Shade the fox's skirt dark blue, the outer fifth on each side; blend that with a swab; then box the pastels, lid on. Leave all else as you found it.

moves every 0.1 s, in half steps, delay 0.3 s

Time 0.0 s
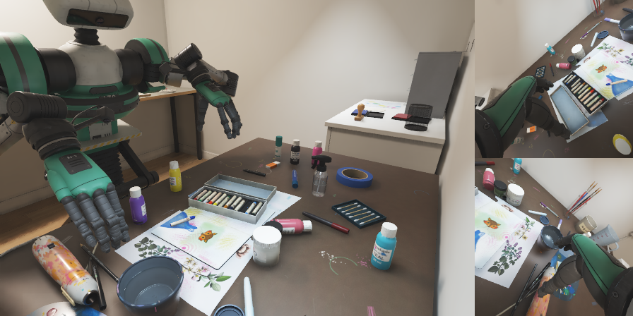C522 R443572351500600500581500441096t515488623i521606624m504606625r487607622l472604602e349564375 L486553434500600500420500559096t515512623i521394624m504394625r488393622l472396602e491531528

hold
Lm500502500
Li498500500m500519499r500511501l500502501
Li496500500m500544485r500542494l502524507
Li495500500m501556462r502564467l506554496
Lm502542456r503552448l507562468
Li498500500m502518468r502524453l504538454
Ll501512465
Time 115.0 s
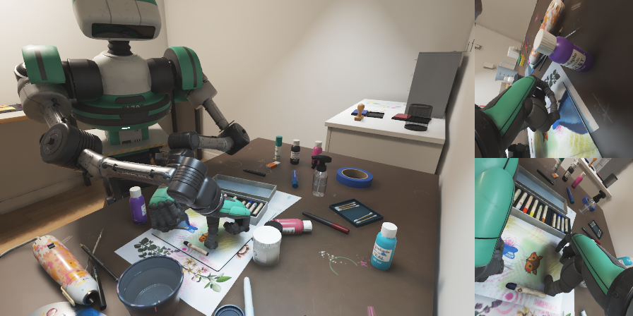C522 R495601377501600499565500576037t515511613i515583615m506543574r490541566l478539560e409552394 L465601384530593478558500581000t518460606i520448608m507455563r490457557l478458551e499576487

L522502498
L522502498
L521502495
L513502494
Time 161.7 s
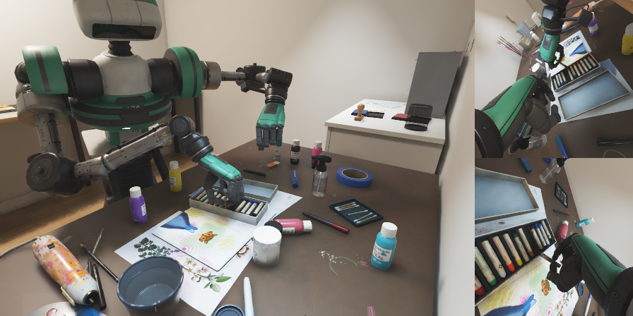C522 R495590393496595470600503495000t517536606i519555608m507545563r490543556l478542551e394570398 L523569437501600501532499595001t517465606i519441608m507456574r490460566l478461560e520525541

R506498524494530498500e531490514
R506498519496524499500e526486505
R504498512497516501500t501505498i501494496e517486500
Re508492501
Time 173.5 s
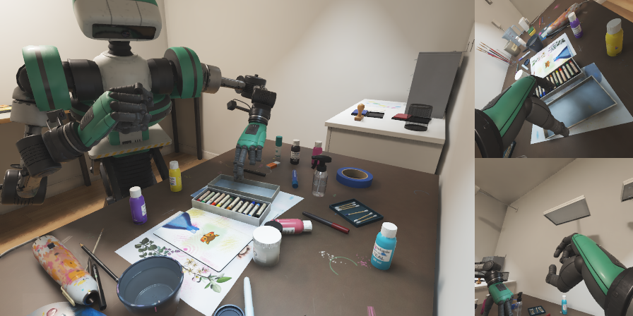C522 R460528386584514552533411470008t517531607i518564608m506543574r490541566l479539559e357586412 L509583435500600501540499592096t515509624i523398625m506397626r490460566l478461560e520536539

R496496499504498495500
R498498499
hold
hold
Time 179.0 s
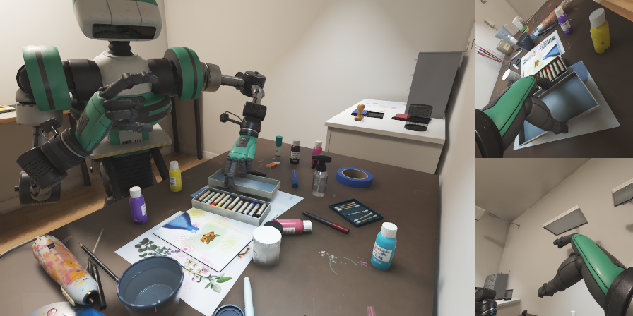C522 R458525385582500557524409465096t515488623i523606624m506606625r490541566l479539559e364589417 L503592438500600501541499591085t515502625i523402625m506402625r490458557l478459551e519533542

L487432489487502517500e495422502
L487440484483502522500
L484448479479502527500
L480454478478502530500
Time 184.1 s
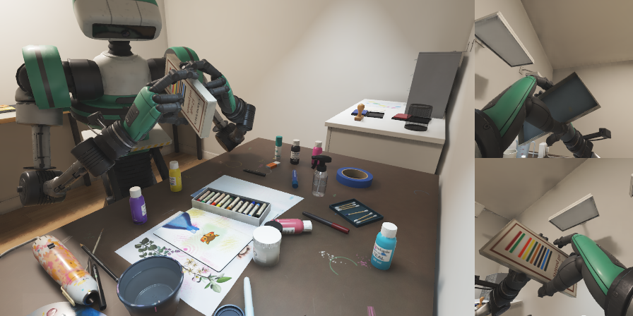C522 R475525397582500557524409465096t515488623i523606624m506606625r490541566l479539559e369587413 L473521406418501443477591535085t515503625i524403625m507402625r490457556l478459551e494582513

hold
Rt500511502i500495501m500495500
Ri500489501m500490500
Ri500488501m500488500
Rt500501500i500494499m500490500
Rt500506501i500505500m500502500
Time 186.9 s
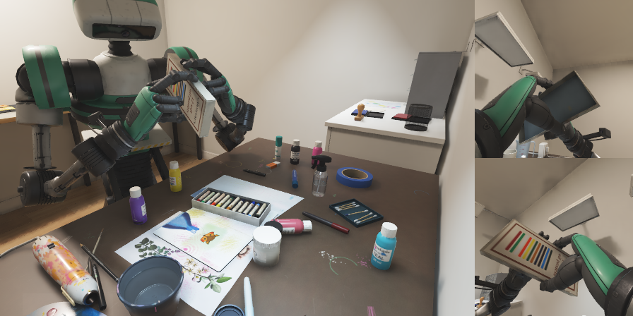C522 R475525397582500557524409465086t515499625i524600626m506599625r490543556l478541551e369587414 L473521406418501443477591535096t515512623i524394624m507393625r490459561l478461556e494582513

Lr500500502
Lr500500502l501500501
hold
L503498503r500501501
L508498507
L515498512
L527496521e491506507
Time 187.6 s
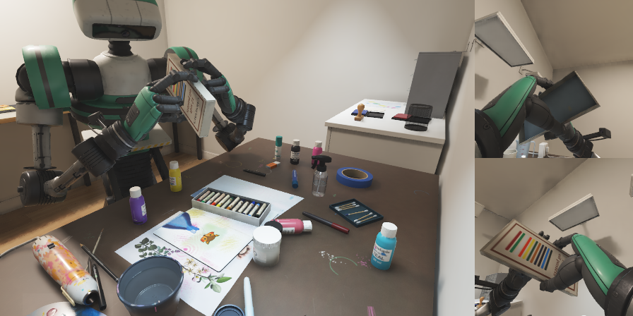C522 R475525397582500557524409465086t515499625i524600626m506599625r490543556l478541551e369587414 L473521406418501443477591535096t515512623i524394624m506393625r490459565l479461560e494582513

L539496527e490506509
L546496532503500497500e502496518
R498498499 L549496535507500492500e520482527
R494498498 L552500538509500486500e532470533
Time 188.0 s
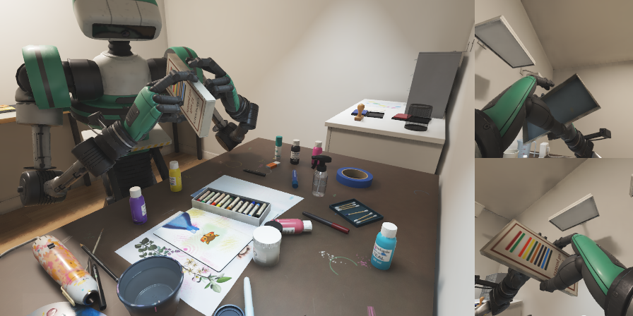C522 R475525397582500557524409465086t515499625i524600626m506599625r490543556l478541551e369587414 L476520409418501443477591535096t515512623i524394624m506393625r490460566l479461560e494582514

R489500494500498500500 L552504538514500480500e541460539
R483502487498498499500 L552504538518502475500e549450540
R482506485495498502500 L551506536521502472500
R488510487489494507500 L551508536522500470500
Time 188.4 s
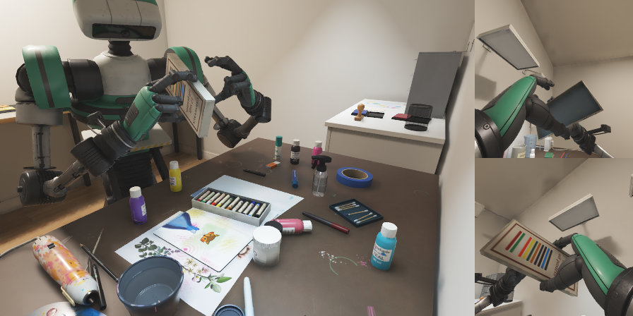C522 R475524397582500557524409465086t515499625i524600626m506599625r490543556l478541551e368587414 L487520416418508443481590539096t515512623i524394624m506393625r490460566l479461560e497579520

R501514492482490508500 L551508536523500468500
R515522501477488511500 L550508538522500470500
R525526507474486514500 L553506537520500469500e533438527
R529528509470486517500 L551508536522500470500
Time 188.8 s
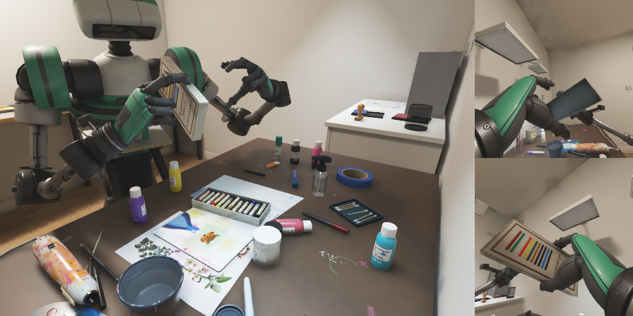C522 R472526394581505559527409470086t515499625i524600626m506599625r490543556l478541551e366586411 L498522425422533446500585552096t515512623i524394624m506393625r490460566l479461560e507568528

R531528509470486517500 L551508536523502468500
R531530509470486517500 L551508536523502468500
R531530509470486517500 L547508534519500471500
R530530511470486517500 L542508531518500475500
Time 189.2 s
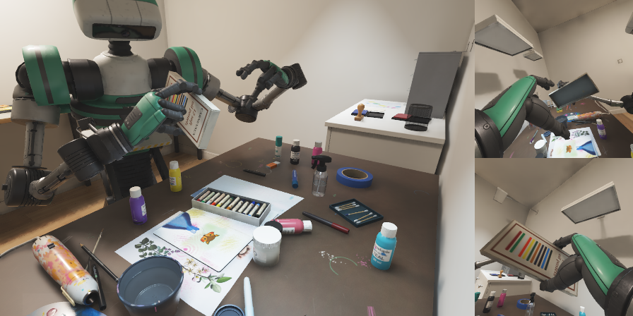C522 R476532395573524564538408491086t515499625i524600626m506599625r490543556l478541551e369581402 L510525433433557453518574565096t515512623i524394624m506393625r490460566l479461560e514556534

R532528512469484514500 L533506525517500478500
R532528512469484514500t501510501i499496501m500494501 L522502517510500485500
R532528512470486517500e533458469 L512502509505500491500e504480508
R532530512470486517500e534456472
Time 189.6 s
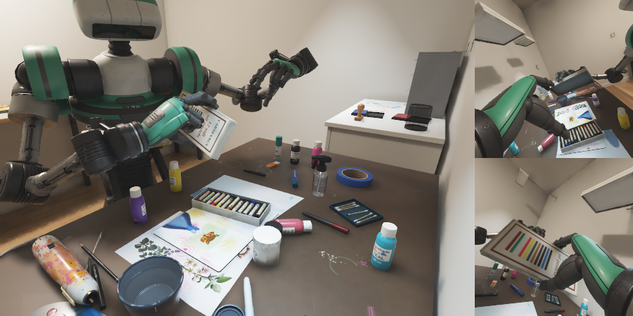C522 R482540397562546564549414515086t515499625i524601626m506599625r490543556l478541551e375574394 L521528441447577464533558575096t515512623i524394624m506393625r490460566l479461560e518545536

R532530512471486515500
R531528514471486515500
R531530514468486516500
R531530514468486516500
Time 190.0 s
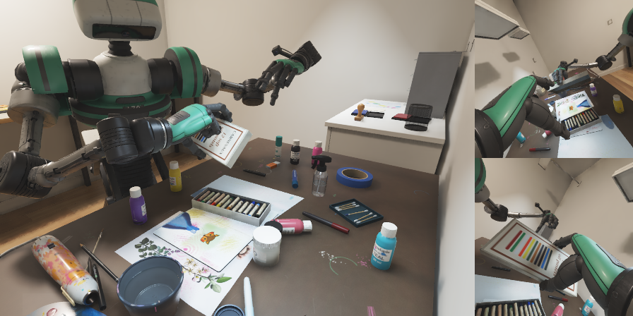C522 R489548399548566558555426540086t515499625i523600626m506599626r490543556l478541551e383565388 L524529443453582468537551578096t515512623i524394624m506393625r490460566l479461560e519540538

R531530514471486515500
R531530514471486515500
R532530516468486516500
R532530516468484516500
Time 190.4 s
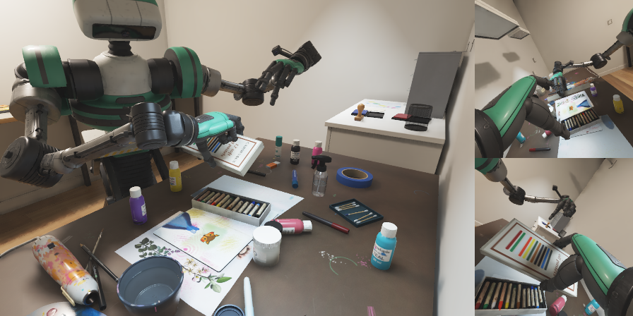C522 R495555402533583545557444560086t516499625i523600626m506599626r490543556l478541551e393556386 L524529443453582468537551578096t515512623i524394624m506393625r490460566l479461560e519540538

R532532516471484515500
R532532516471486515500
R530532516471486515500e550448525
R529534515472486513500e548444526
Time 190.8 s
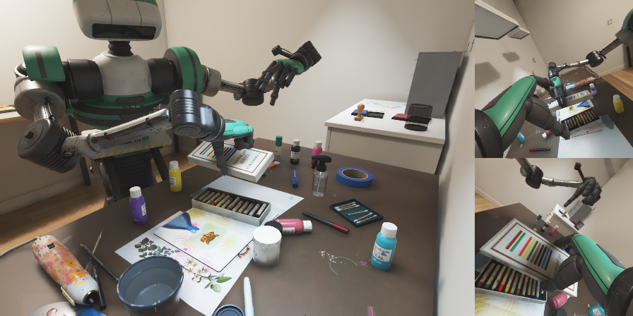C522 R502563404518594528554466577086t516499625i523600626m506599626r490543556l478541551e405547387 L524529443453582468537551578096t515512623i524394624m506393625r490460566l479461560e519540538

R524536511476488512500t499510501i501496501e541454532
R518540509482492508500e532472529
R511542504488496504500e518488520
R506540502e509498510
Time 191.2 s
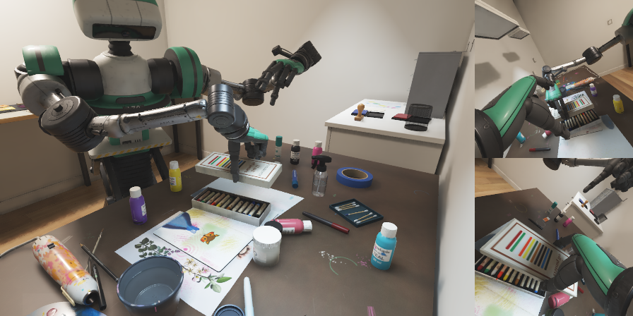C522 R508570406505599509548489587086t516499625i523600626m506599626r490543556l478541551e416536393 L524529443453582468537551577096t515512623i524394624m506393625r490460566l479461560e519540538

R500534500e504504501
R500524500500500500500e500502500
R500512500
hold
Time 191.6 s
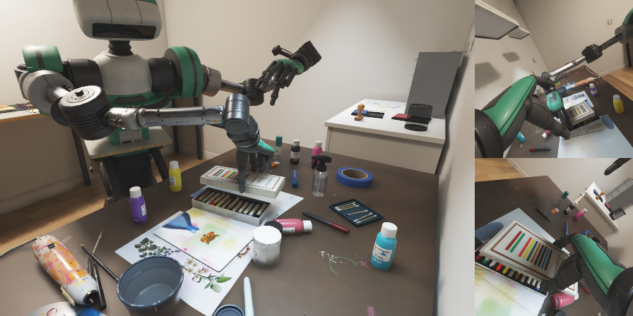C522 R510579407500600500544500590086t515499625i524600626m506599626r490543556l478541551e421532398 L524529443453582468537551577096t515512623i524394624m506393625r490460566l479461560e519540538

R499500502
hold
hold
R486500497501500496500e474504471
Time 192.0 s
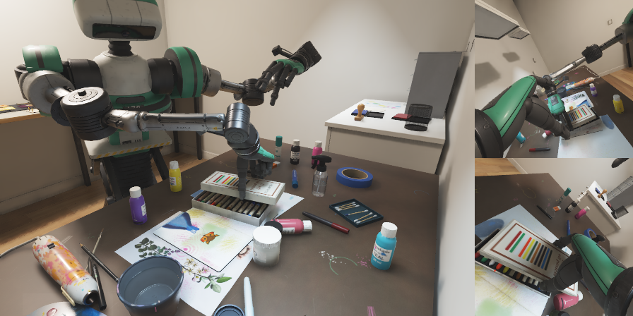C522 R510583407500600500544500590086t515499625i524600626m506599626r490543556l478541551e421532398 L524529443453582468537551577096t515512623i524394624m506393625r490460566l479461560e519540538

R470504493505502491500e447510446
R455508490509504488500e426520434
R450510490509504486500e421528443
R462514494506504489500
R482516497504502495500
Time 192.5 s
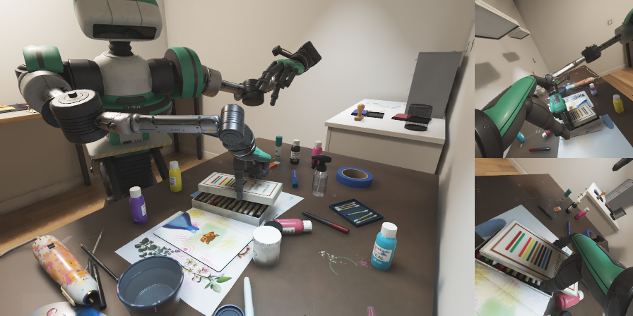C522 R508584407503600501545497589086t515499625i524600626m506599626r490543556l478541551e416534392 L525529443453582468537551577096t515512623i524394624m506393625r490460566l479461560e519541538

R494520500t501510501i499496501
R500518500
R504512501500500500500
R508506503
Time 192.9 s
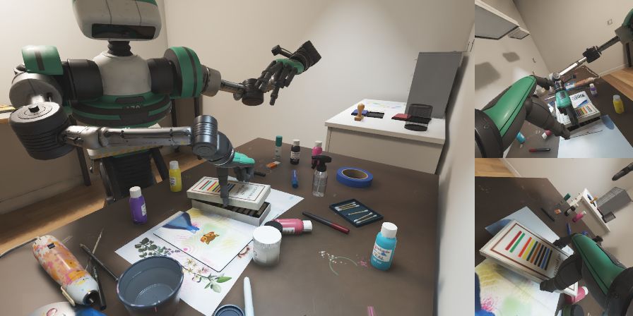C522 R500586406511599506547490588086t515499625i524600626m506599626r490543556l478541551e404539384 L524529443453582468537551577096t515512623i524394624m506393625r490460566l479461560e519540538

R509502503497500501500
R509502505
R507502505492502504500
R503504503490502505500
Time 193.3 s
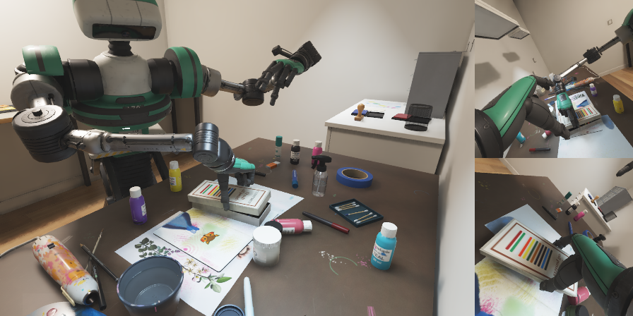C522 R501589406511599506546490588086t515499625i524600626m506599626r490543556l478541551e405540385 L524529443453582468537551577096t515512623i524394624m506393625r490460566l479461560e519540538

R501504503492500505500
R501508503493500506500
R504510501497500508500
R503512499503500510500
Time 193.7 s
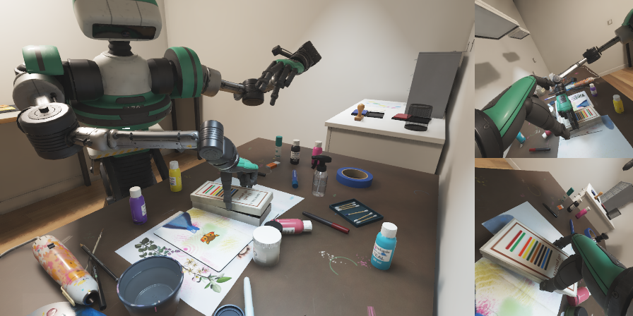C522 R502590406508600501547495588086t516499625i523600626m506599626r490543556l478541551e407539386 L524529443453582468537551577096t515512623i524394624m506393625r490460566l479461560e519540538

R503510499504500508500
R502508501502500505500
hold
hold
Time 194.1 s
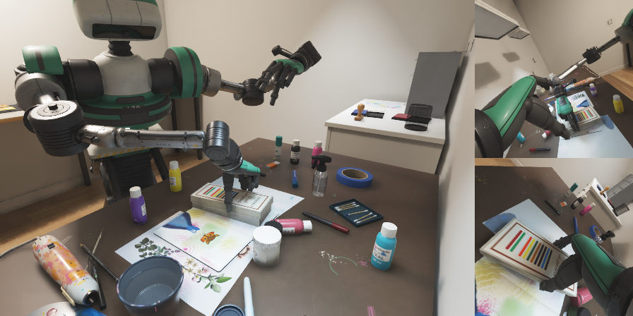C522 R503593406502600500547499588086t516499625i523600626m506599626r490543556l478541551e411538389 L524529443453582468537551577096t515512623i524394624m506393625r490460566l479461560e519540538

hold
R498502499
R498504499
R500506500
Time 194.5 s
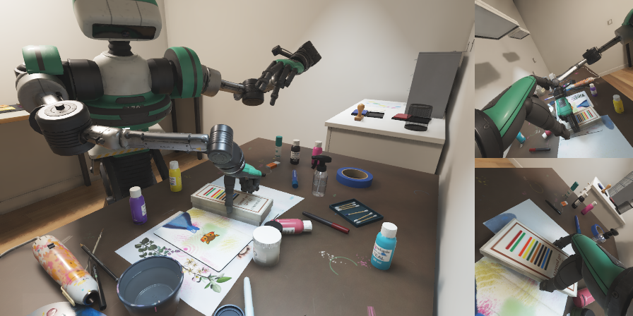C522 R503594407500600501547499588086t516498625i523600626m506598626r490543556l478541551e412538390 L524529443453582468537551577096t515512623i524394624m506393625r490460566l479461560e519540538

R500508500t499510501i500496501
R500510500
R498508499
R498508499
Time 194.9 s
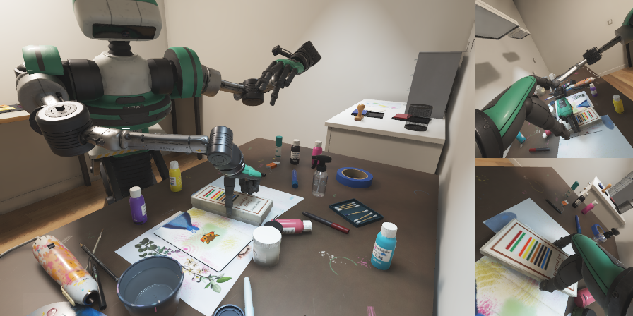C522 R503595406500600501547499588086t516498625i523600626m506598626r490543556l478541551e412539390 L524529443453582468537551577096t515512623i524394624m506393625r490460566l479461560e519540538

R498508499
R500508500
R500508500499500502500
R500500500
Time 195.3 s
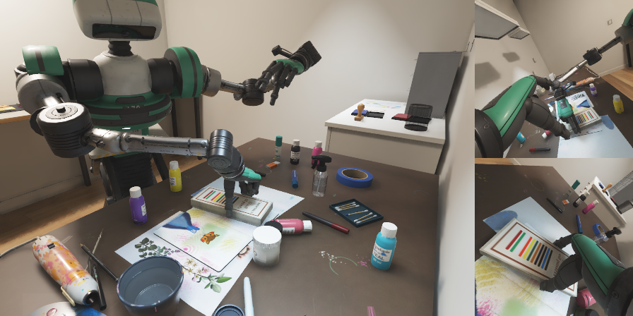C522 R503596406500600501547499588086t515498625i524600626m506599626r490543556l478541551e412540390 L524529443453582468537551577096t515512623i524394624m506393625r490460566l479461560e519540538

R500498500500500500500
hold
hold
hold
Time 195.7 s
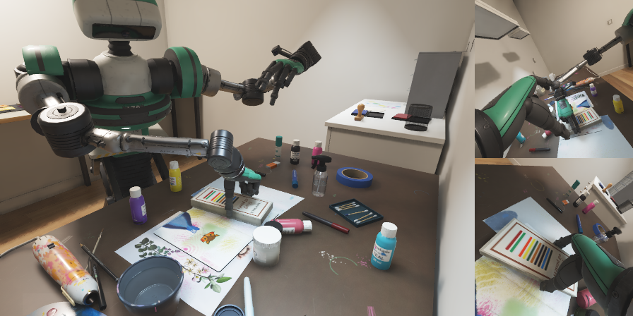C522 R503596406500600501547499588087t515498625i524600626m506599626r490543556l478541551e412540391 L524529443453582468537551577096t515512623i524394624m506393625r490460566l479461560e519540538

hold
R500500500499500502500t500505500i500498500m500497500
Rt500501500i500499500m500499500
Rt500499500i500501500m500501500
R498500499t500498500i500502499m500502500
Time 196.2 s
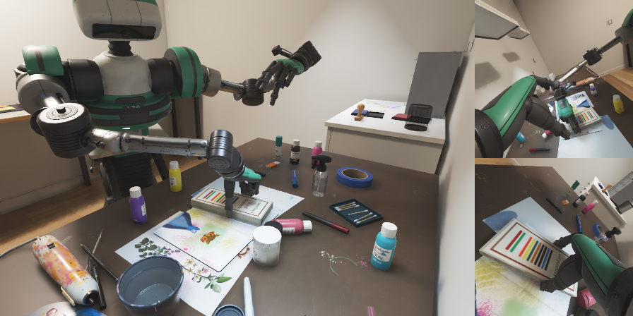C522 R503596406500600501547499588087t515498625i524600626m506599626r490543556l478541551e412540390 L524529443453582468537551577096t515512623i524394624m506393625r490460566l479461560e519540538

Rt500498500i500502499m500502500
Rt500498500m500503500
Rt500492499i500503499m500505500r500500503l500499502
Ri500505499r500499504l501498505
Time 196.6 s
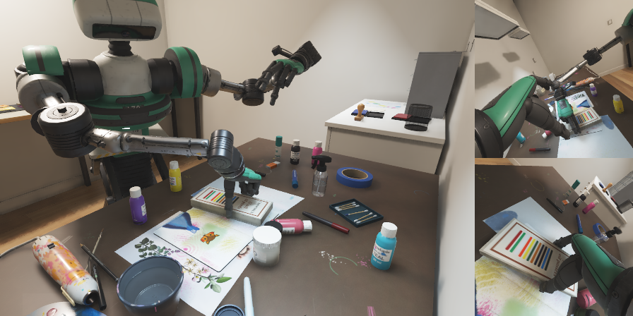C522 R503596406500600501547499588091t515496624i524602626m506601626r490543556l478541551e412540391 L524529443453582468537551577096t515512623i524394624m506393625r490460566l479461560e519540538

Rt500495499i500506498r500498507
R500500500l500499503
Ri500501499r500501503l500500502
Ri500499500r500500502l500500502
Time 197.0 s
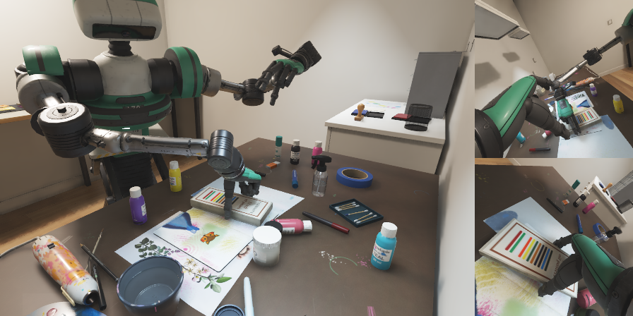C522 R503596406500600501548499588096t515488623i523604625m506605626r490542559l479540554e412540391 L524529443453582468537551577096t515512623i524394624m506393625r490460566l479461560e519540538

Rr500500502
Rl500500502
hold
Rr500499501
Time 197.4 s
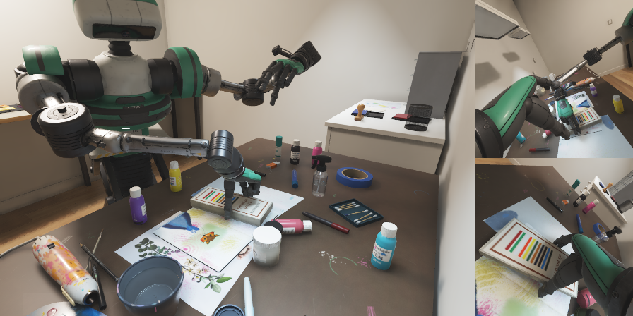C522 R503597406500600501548499588096t515488623i523606624m506606626r490541564l478539558e412540391 L524529443453582468537551577096t515512623i524394624m506393625r490460566l479461560e519540538

Rl501500501
R500496500
R500490500
R500480500
R500468500
R498454499500502500500
R495440496500504500500
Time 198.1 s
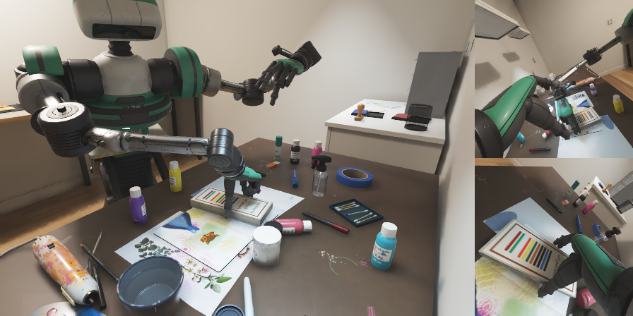C522 R503595406500600501547499588096t515488623i523606624m506606626r490540566l479539560e412540391 L524529443453582468537551577096t515512623i524394624m506393625r490460566l479461560e519540538

R489434490500510500500
R482434480500520500500e464470465
R472440472500528500500e450470458
R464444465500532500500
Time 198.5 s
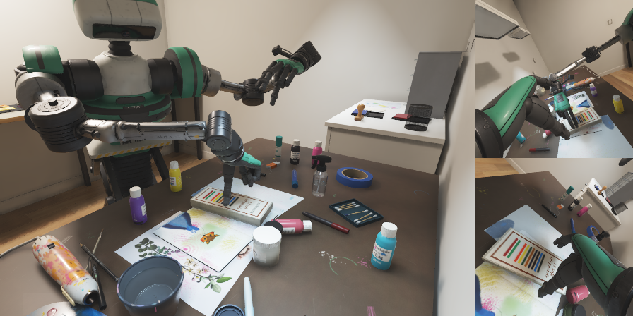C522 R502584406500600501549499587096t515488623i523606624m506606626r490540566l479539560e411536388 L524529443453582468537551577096t515512623i524394624m506393625r490460566l479461560e519540538

R463450463500534500500
R465452463502534501500
R473458471502530501500
R480470480500520500500
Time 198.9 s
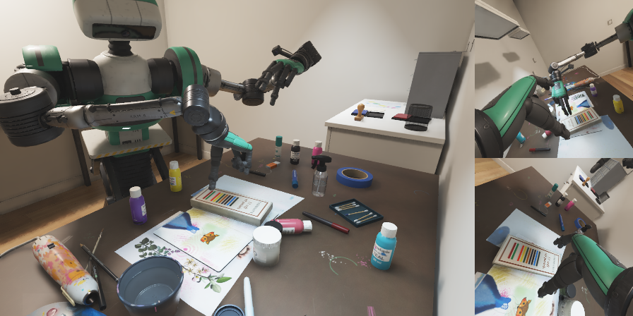C522 R496572399500600500567500574096t515488623i523606624m506606626r490540566l479539560e401530380 L524529443453582468537551577096t515512623i524394624m506393625r490460566l479461560e519540538

R489484490500510500500
R495494496500504500500
hold
hold
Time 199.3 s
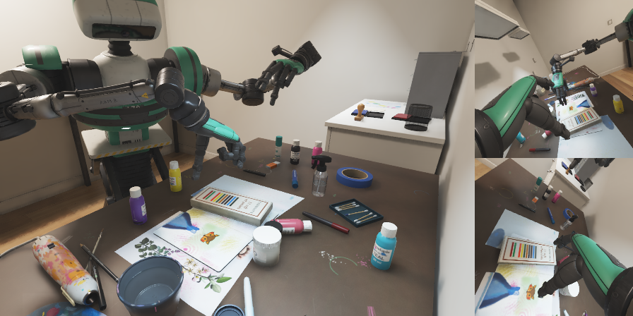C522 R490564394500600501580499561096t515488623i523606624m506606626r490540566l479539560e391526375 L524529443453582468537551577096t515512623i524394624m506393625r490460566l479461560e519540538

hold
hold
hold
hold
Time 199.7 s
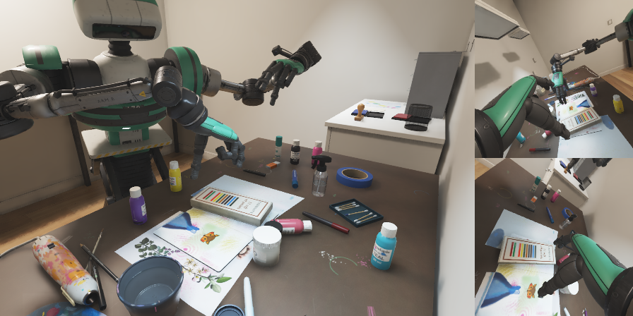C522 R490564394500600501580499560096t515488623i523606624m506606626r490540566l479539560e390526374 L524529443453582468537551577096t515512623i524394624m506393625r490460566l479461560e519540538

hold
hold
hold
hold
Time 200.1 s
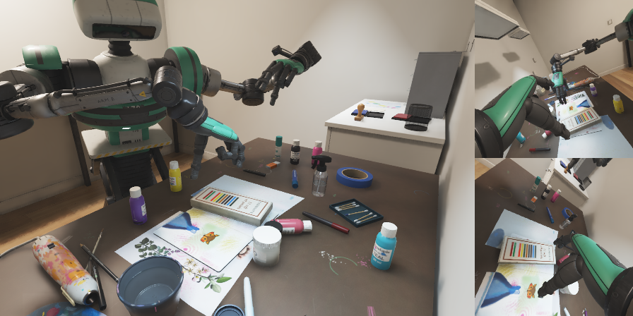C522 R490564394500600501580499560096t515488623i523606624m506606626r490540566l479539560e390526374 L524529443453582468537551577096t515512623i524394624m506393625r490460566l479461560e519540538

hold
hold
R500498500
done
